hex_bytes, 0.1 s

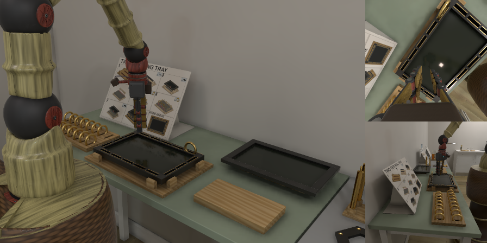R -147 528 1274, 2 100 5, 1 5 -100, 24. Base. Camera 635, 1 37 93, 100 -2 0

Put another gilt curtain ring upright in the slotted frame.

6CF76B8107FD7E36D0D10800800800
